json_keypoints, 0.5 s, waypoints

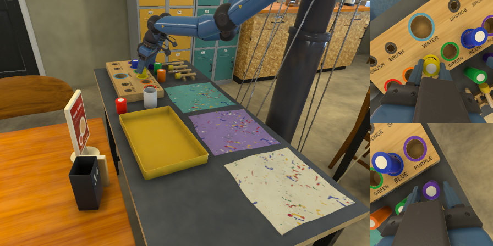R 494 -427 51, 33 -7 -94, -20 -98 0, 59. L 566 -225 76, 28 -19 -94, -55 -83 0, 40. Base. Camera 663 914 509, -23 -81 -54, -97 24 5
{"right": {"points": [453.7, -418.9, 163.8, 501.8, -388.4, 51.0, 485.6, -466.2, 51.1]}, "left": {"points": [532.7, -201.6, 189.2, 549.6, -249.7, 76.5, 583.2, -199.4, 76.2]}, "base": [0.0, 0.0, 0.000]}

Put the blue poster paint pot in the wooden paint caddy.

{"right": {"points": [453.6, -419.0, 164.1, 501.6, -388.5, 51.2, 485.6, -466.4, 51.4]}, "left": {"points": [533.1, -201.7, 177.3, 551.6, -247.4, 64.6, 582.0, -201.9, 64.4]}}
